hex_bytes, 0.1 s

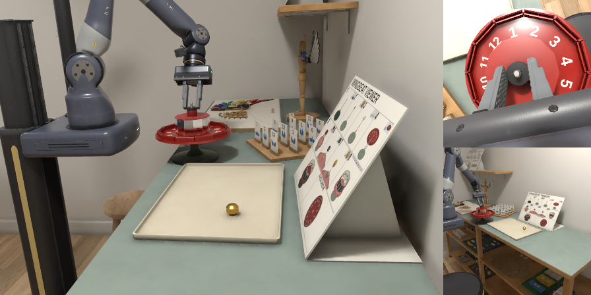R -103 227 1264, -9 86 -50, -99 0 17, 29. Base. Camera 398, -1 28 96, 100 5 0

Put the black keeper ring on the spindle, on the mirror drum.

7FB7FE7FD80980B805FDD800800800
